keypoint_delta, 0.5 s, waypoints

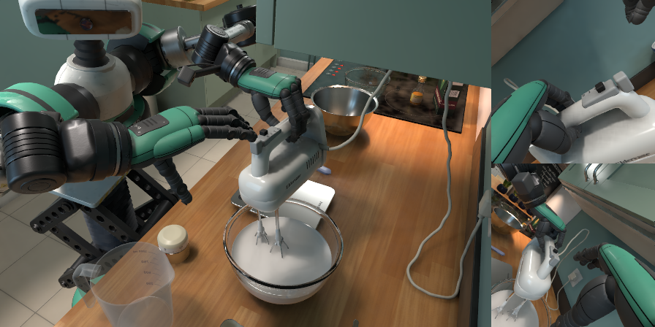R -46 311 410, 53 81 25, 62 -57 54, 96, tips 15 -13 123, 21 106 124, 4 106 125, -13 107 122, -28 104 102. L 82 358 551, 42 86 -30, -71 51 48, 0, tips 15 -39 121, 23 -53 122, 7 -49 122, -10 -43 56, -22 -42 51. Base. Camera 632, 0 61 80, 100 0 0

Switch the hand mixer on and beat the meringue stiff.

R499500500500499500500499500t500500500i500499500m501500500l500500501 L484496472499500499499500499t506465480i496518491m497512492r500500500l501501501 B500500500
